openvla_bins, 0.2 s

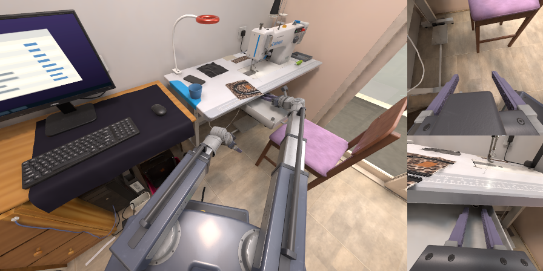R 420 -268 935, -39 -43 82, 90 -38 23, 30. L 185 61 801, 49 28 82, 54 64 -55, 80. Camera 1230, 0 -65 -76

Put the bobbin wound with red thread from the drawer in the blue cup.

126 127 132 126 126 128 96 128 128 128 128 128 128 255
